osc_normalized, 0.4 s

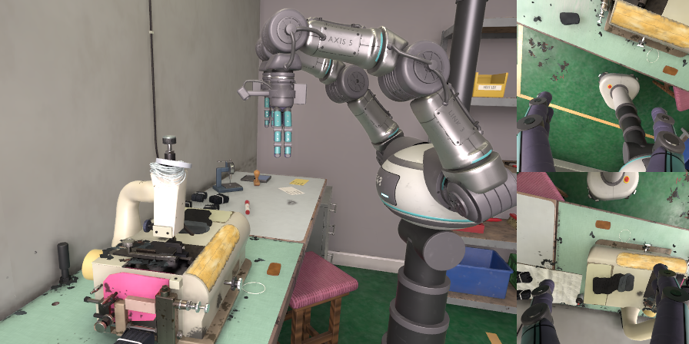R 377 -106 393, 0 0 -100, 0 100 0, 83, tips 0 -50 96, 8 49 97, -8 49 97. L 375 199 380, 0 0 -100, 0 -100 0, 83, tips 0 50 96, 8 -49 97, -8 -49 97. Camera 425 767 466, -3 -97 -22, -100 2 2

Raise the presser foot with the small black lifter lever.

[0.000, 0.000, 0.000, 0.000, 0.000, 0.000, -1.00, 0.000, 0.000, 0.000, 0.000, 0.000, 0.000, 0.000, 0.000, 0.000, 0.065, -0.093, -0.161, -0.042, -0.299, -0.055, -0.94, 0.000, -0.028, 0.003, 0.000, 0.034, 0.002, 0.000, 0.034, 0.002]
